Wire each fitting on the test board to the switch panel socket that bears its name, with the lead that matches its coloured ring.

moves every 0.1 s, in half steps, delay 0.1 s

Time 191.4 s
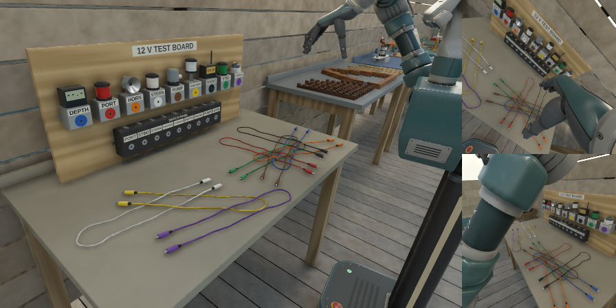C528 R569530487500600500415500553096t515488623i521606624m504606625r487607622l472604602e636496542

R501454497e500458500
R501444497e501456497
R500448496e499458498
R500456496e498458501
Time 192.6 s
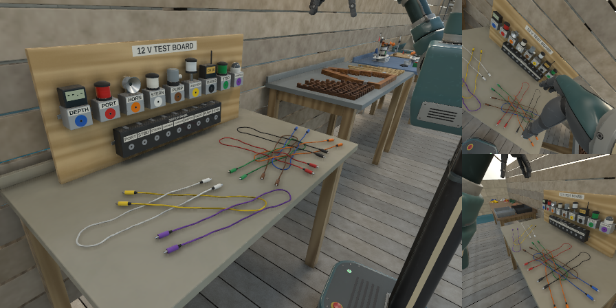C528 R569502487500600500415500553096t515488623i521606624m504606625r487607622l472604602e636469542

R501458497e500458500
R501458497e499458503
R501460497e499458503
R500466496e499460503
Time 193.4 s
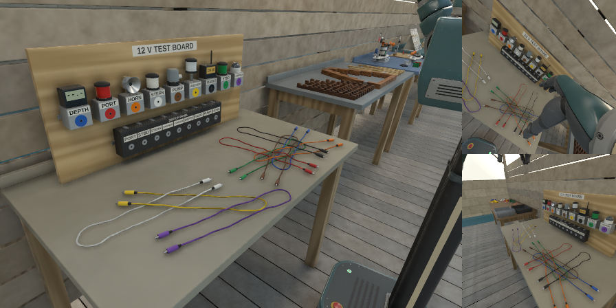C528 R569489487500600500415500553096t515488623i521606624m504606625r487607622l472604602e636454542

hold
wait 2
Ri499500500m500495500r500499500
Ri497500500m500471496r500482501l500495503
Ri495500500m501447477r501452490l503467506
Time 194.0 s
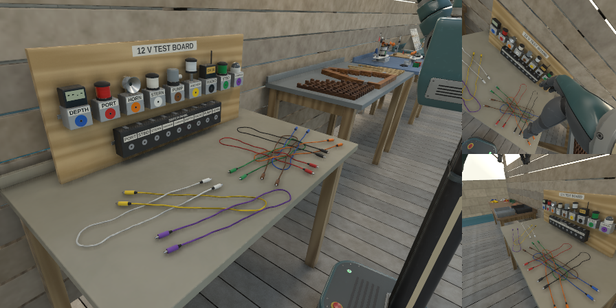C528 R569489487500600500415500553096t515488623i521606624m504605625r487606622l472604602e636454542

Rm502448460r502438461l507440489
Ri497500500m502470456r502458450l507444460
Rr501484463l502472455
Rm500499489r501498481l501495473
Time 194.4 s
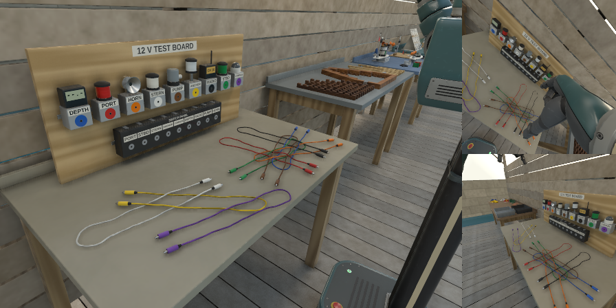C528 R569489487500600500415500553072t515488623i516604624m506545586r489542586l478543590e636454542

Rm500500497
Rr500500495l501500498
R500502496r500500498l501500498
R500508489495498498500
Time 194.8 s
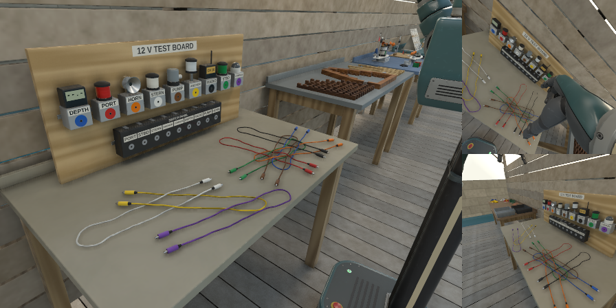C528 R569489487500600500415500553072t515488623i515605624m506544575r490540567l479538563e636454542

R500518483487498494500l500500498
R497528475482496492500e490512512
R499536468474496488500e488514513
R501544457467496485500l500501499e485520518
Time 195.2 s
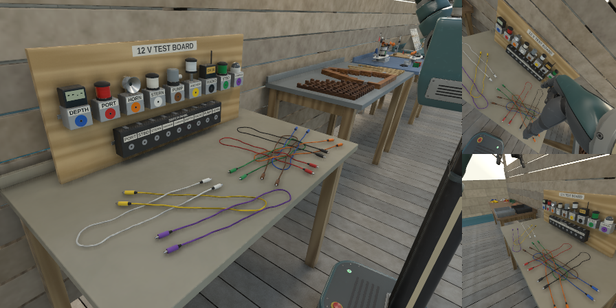C528 R569493484504600492414507551072t515488623i515605624m506544575r490540566l479538561e634456543

R503548450459496481500e481528522
R506550442451498478500e477534525
R510548434443500474500e474540529
R514542429438504472500e473548531
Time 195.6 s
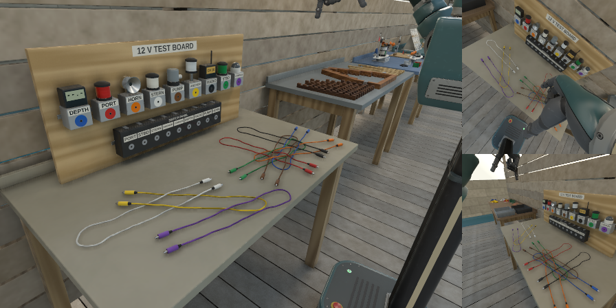C528 R570503474518592465416533543072t515488623i515605624m506544575r490540566l479539560e630461547

R514532424432510466500e473554531
R512522423426516461500e474558533
R504510426422522456500e472564534
R496496433419530449500e472570534
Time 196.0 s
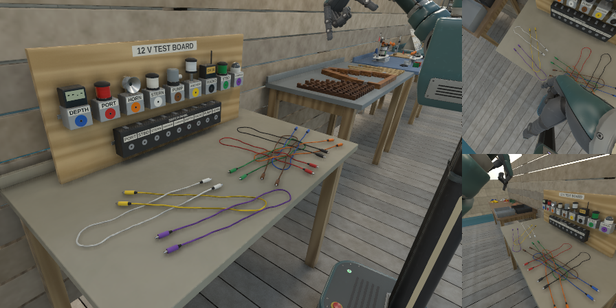C528 R573509457533558426431569523072t515488623i515605624m506544575r490540566l479539560e624471553

R484488446418536441500e477578534
R465484464419544436500e480582533
R446488482420550429500e482588532
R426498502422556422500e485592529
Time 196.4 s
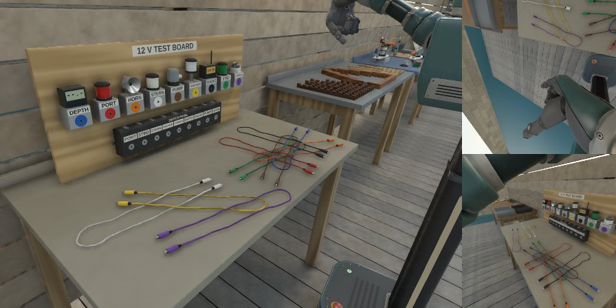C528 R570505445520494402467594487072t515488623i515605624m506544575r490540566l479539560e619486560

R410520521426562416500e488594524
R399546540433564412500e493596522
R397572555439566410500e496598517
R400600569445568409500
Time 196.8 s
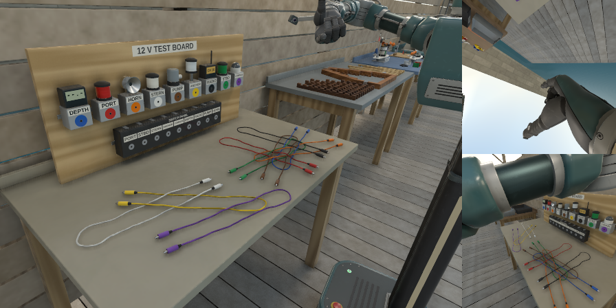C528 R552505447469452418504586449072t515488623i515605624m506544575r490540566l479539560e616505565

R409622577452568411500e503594507
R423640580458568411500e502592499
R443652581465566411500e505588496
R464658580469564411500e505586490
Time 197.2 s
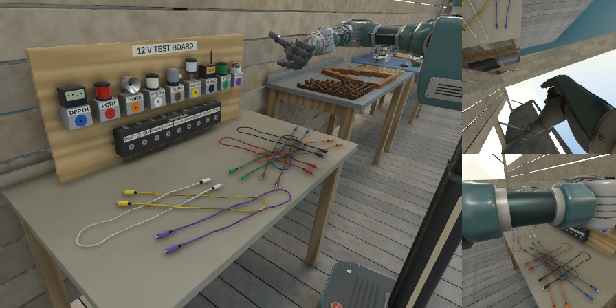C528 R527532467407477472515547413072t515488623i515605624m506544575r490540566l479539560e616525566

R484658577472562412500e508586486
R505656571471558411500e511586483
R528650564467554410500e518586480
R548640555463552411500e527586481
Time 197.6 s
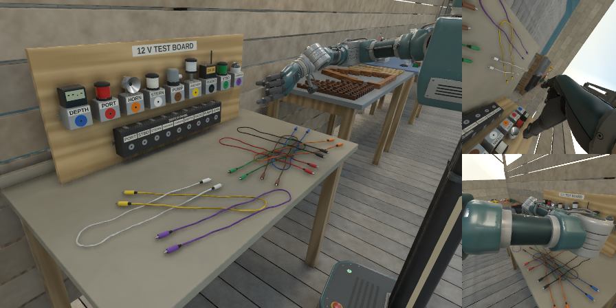C528 R523568485409540514495523403072t515488623i515605624m506544575r490540566l479539560e618543564

R564624545462548414500e530584478
R572604533459542419500e535578479
R572584522459538425500e537568480
R572570516460534432500e537560480
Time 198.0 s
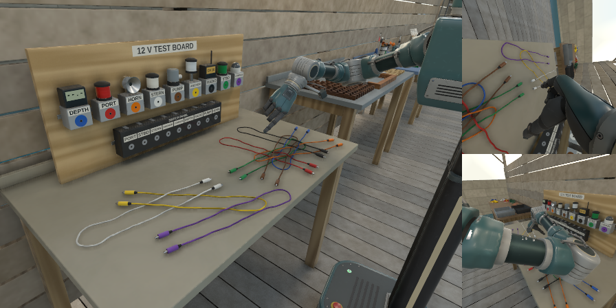C528 R537597496458589519470507405072t515488623i515605624m506544575r490540566l479539560e625561560

R572556510462530439500e538552482
R567544507466524444500e536546482
R561532503469520452500e532540484
R554524501472516459500e530534484
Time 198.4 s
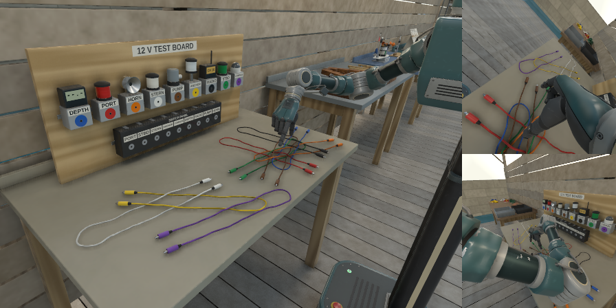C528 R554610498506600497451500413072t515488623i515605624m506544575r490540566l479539560e633572556

R546518502477512466500e527526486
R537512501481510473500e519520489
R529508498485508478500e514514493
R521506499490504485500e509510495
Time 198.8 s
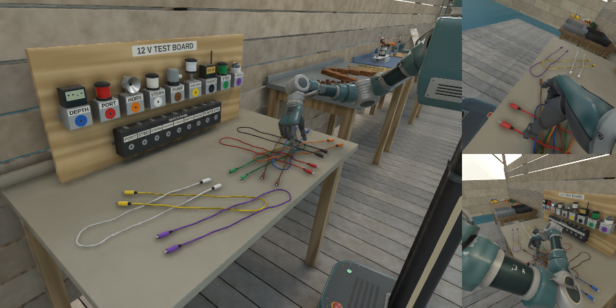C528 R565614498530593478442499418072t515488623i515605624m506544575r490540566l479539560e639579553

R510502498495502493500
hold
hold
hold
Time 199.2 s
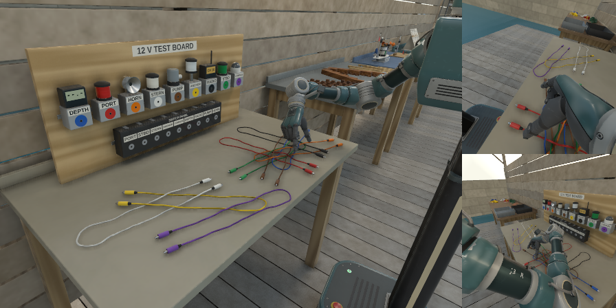C528 R568614498536589473440500420072t515488623i515605624m506544575r490540566l479539560e641580553

hold
hold
R500500496
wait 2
R501518497t500501500i500495501
R501538497t500506501i500489501
R502554495t500511501i500485499
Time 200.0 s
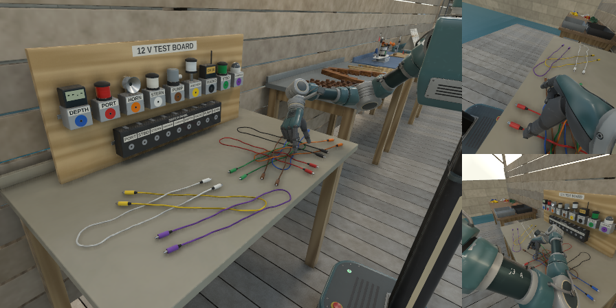C528 R568617498536589473440500420069t515489623i515602625m506544575r490540566l479539560e641580552

R500558496502500499500t500514500i500486493
R501552497t500513495i500487485
R499538498t500512489i501489485
R499520498t500512484i501490490
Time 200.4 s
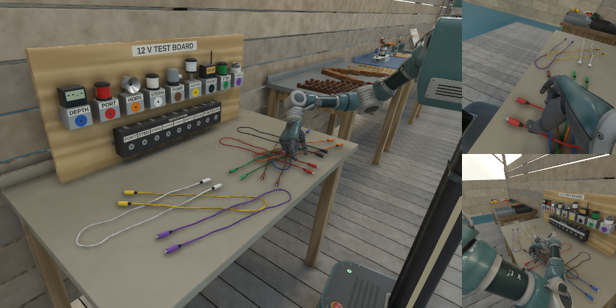C528 R568628498536589474441500420041t515506621i515581614m506544575r490540566l479539560e642583549

Rt501510487i502490496
Rt501512493i501494500
Rt501510497i500495500
Rt500503499i500495499m500500499
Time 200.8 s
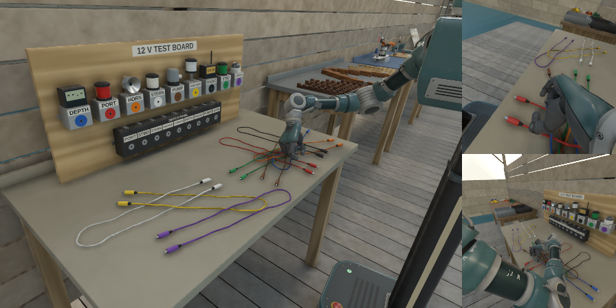C528 R568630498536589474441500420021t517521607i517570608m506544575r490540566l479539560e642584549

Rt501510497i503485494m500500497r500501498l500500498
Rt500499500i500499500m500499500r500501500l501500500
Rt500501500i499502501m500500501
R505506492i498507503r500500501l500500501
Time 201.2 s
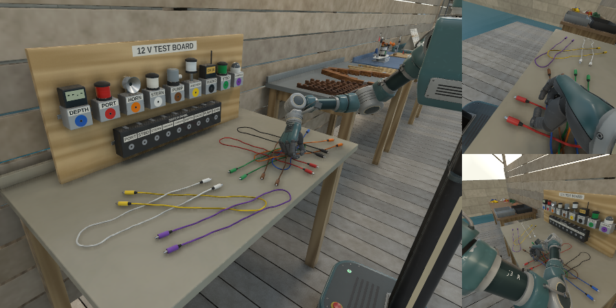C528 R568630498536589474441500420011t517526605i518563606m506543573r490540565l479539559e642584549

R513514484t500501501
R521520475
R524524472i500501500
R523524470500498500500
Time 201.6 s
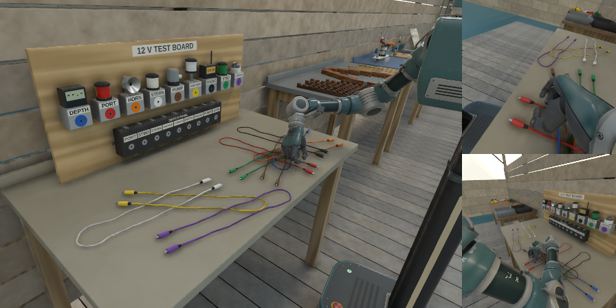C528 R571633495536590474441500420014t517526607i517567608m506544574r490540566l478539560e644585548

R525524469
R520524473
R516526479
R508524486
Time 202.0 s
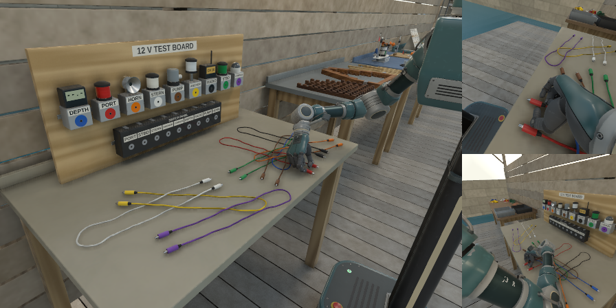C528 R576638489536589474441500419014t517526607i517568608m506544574r490540566l478539560e647588546

R502522493
R501518497
hold
R503510497
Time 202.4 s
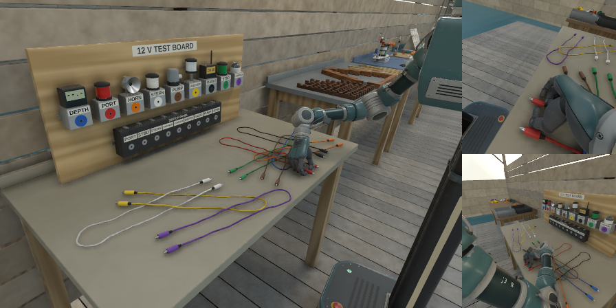C528 R576640488536590474441500419014t519526606i518568607m506544574r490540566l478539560e648589544

R503508497
R503506497500500500500t499504501i500496501
hold
Rt499505500i500496500
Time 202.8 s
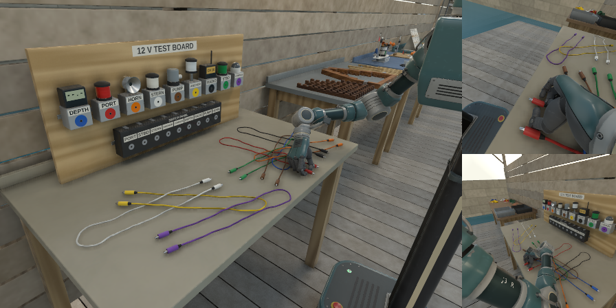C528 R576640488536590474441500419012t519528606i518566607m506544574r490540566l478539560e648589544

Ri501495500
hold
Rt499502501i501496501
Rt499502501i500496501
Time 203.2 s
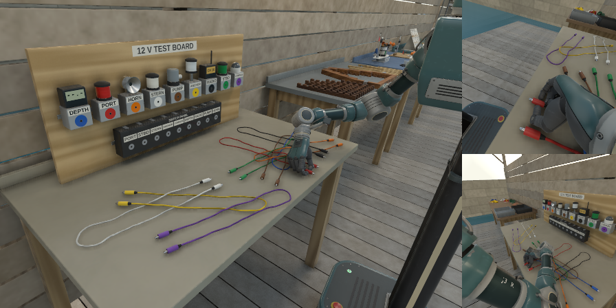C528 R576640488536590474441500419006t519531606i519561607m506544574r490540566l478539560e648589544

Rt499503501i500496501
Rt499503500i500495500
Rt499500500i500499500
Rt499504498i500495497m500500499r500500499l501500499
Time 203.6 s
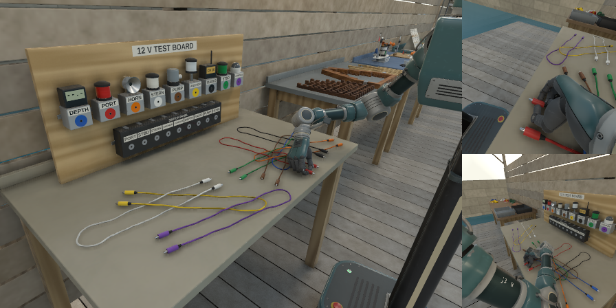C528 R576640488536590474441500419003t519533606i519558608m506544574r490540566l478539560e648589544

Rt500509496i502491495m500500497r500500497l501500497
Rt500511495i502489494
Ri502490495m500500497r500500497l501500497
R502506499t500510496m500500497r500500497
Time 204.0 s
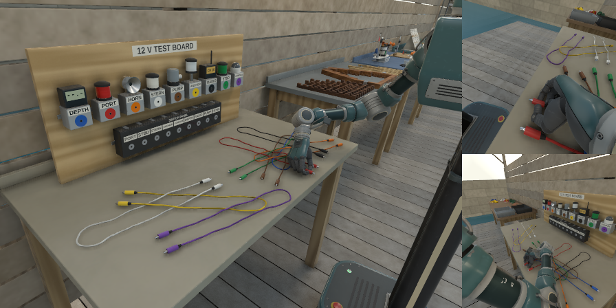C528 R576641488536590474441500419001t519534605i519556607m506544572r490540564l479539557e648589544

Rm500500497r500500497l500500498
Rm500500497r500500497l500500498
hold
R501500497t500511495i501489494m500500497r500501497l500501498
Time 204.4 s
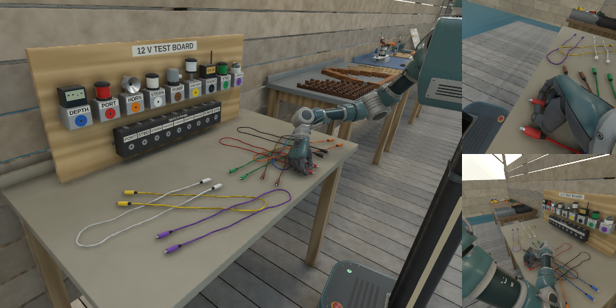C528 R576641488536590474441500419001t519534605i520557607m506544567r490540560l479539554e648589544

R501498497t501519489i502482488r500501498
R502496499t503529479i502474478m500501498
R504484499t505529478m500501498r499501499l500501499
R502468499t506528479i504475479m500501498
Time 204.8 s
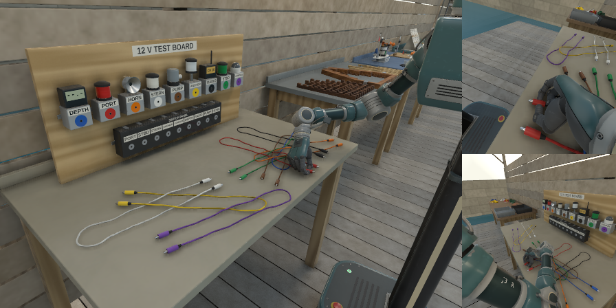C528 R576640488536590474441500419000t516535606i521556607m506544565r490541558l479540553e648589544

R501452497t506525483i505477483m500500497r500501498l500501498
R501442497t505520487i504480487m500501497r500501498
R501446497t504516490i503484490r500501498l500501498
R499458498t504515491i503485491r500501499
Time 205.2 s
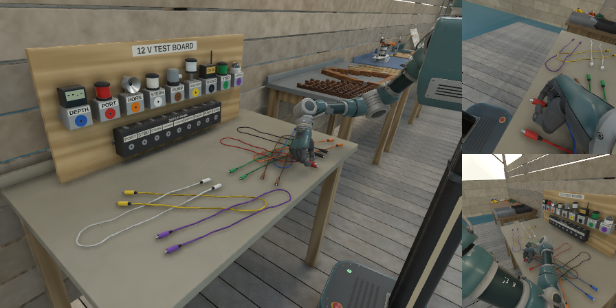C528 R576630488536590474441500419000t517535606i519556608m506546561r490542556l478542551e648587547

R499476498m500500501r500501500
hold
R501498497
hold
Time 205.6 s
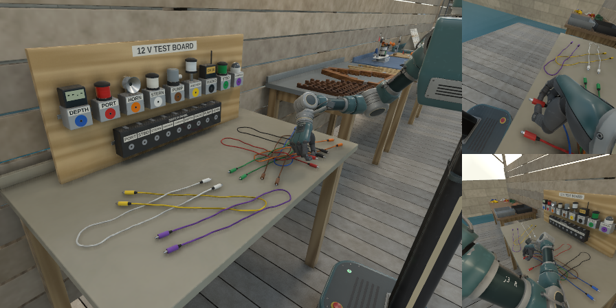C528 R576625488536590474441500419001t518535606i519556608m506546562r490543555l478542550e647586549

hold
hold
B501503500
B504508499
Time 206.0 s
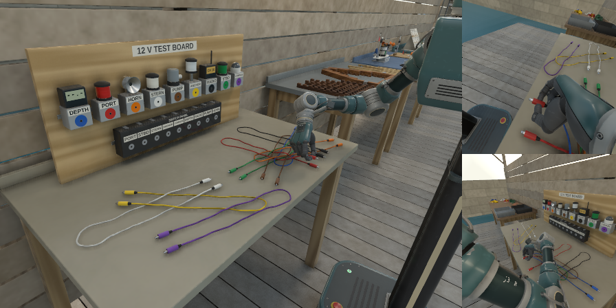C528 R576625488536590474441500419001t518535606i519556608m506546562r490543555l478542550e647586549

B507516498
Rm500499501l500500501 B511525496
B514533496
B517540495
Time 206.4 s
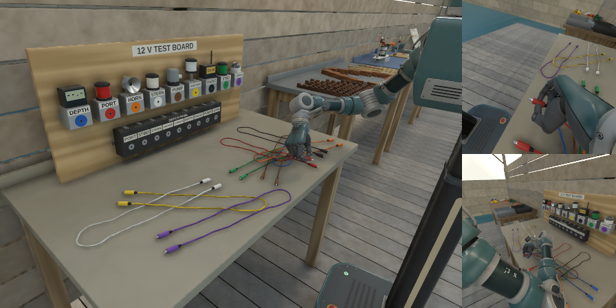C528 R570625484536590473441500420001t518535606i519556608m506545562r490543555l478542550e642586545

B520546494
B523551493
B525556493
B526559493
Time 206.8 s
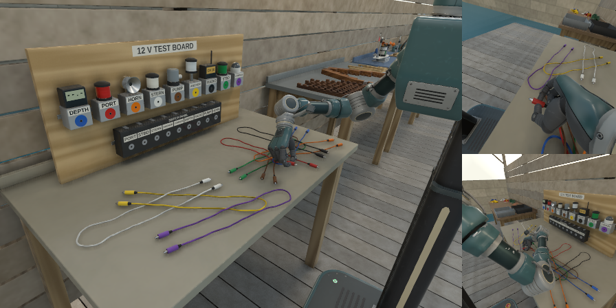C528 R552625473535590473439500421001t519535606i519556608m506545563r490543556l478542551e627586533

B527563492
B528565491
B529566491
B530566491
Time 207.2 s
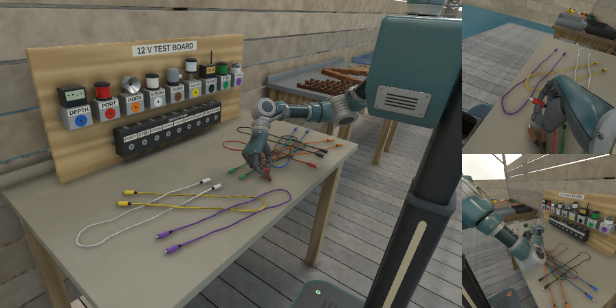C528 R529625459535590472437500422001t519535606i519556608m506545563r490543556l478542551e605586518

B529565491
Rt501516491 B528564492
Rt501518490i504483489 B527561492
Ri503483489 B525557493
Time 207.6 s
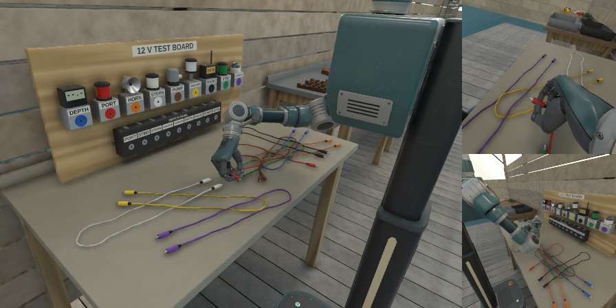C528 R504625446534589471435500424001t519535606i519556608m506545563r490543556l478542551e582586502

Rt501521487i504481486 B523553493
Rt501524485i505478483 B521548494
Rt502525483i505477481 B519542494
Rt502521487i505480485m500501499 B515534495
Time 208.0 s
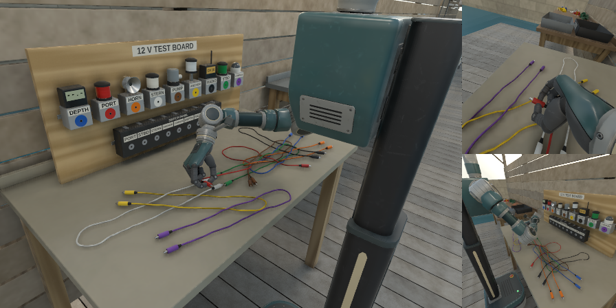C528 R486625436533590471434500425000t519535606i519556608m506545563r490543556l478542551e563586490

Rt501517491i503483489r499501499l500500499 B512527496
Rt501515492i503485490 B509520497
Rl501500500 B505513499
Rt501518489i503482487m500499501r500500501
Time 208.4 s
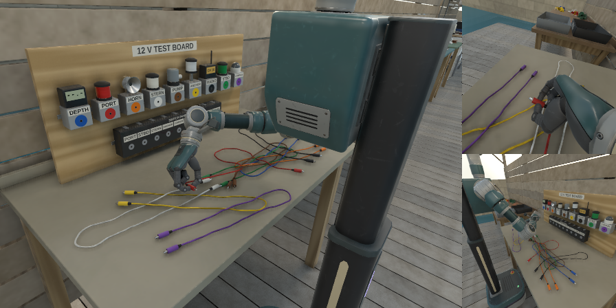C528 R474625430533590470433500426001t519535606i519556608m506546562r489544555l477542550e552586483

Rt502521487i504480485
Rt501517490i503483488m501500500
Rt501515492i503485490
hold
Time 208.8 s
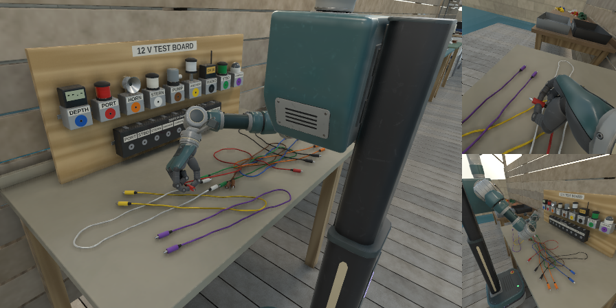C528 R474625430533590470433500426000t519535606i519556608m507545562r490544556l478542550e551586482

Rm499500500
hold
hold
E497502
E482512
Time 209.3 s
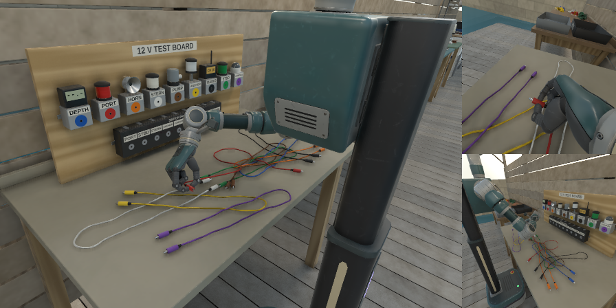C528 R474625430533590470433500426001t519535606i519556608m506545562r490544556l478542550e551586482

E462526
E449535
E457530
hold
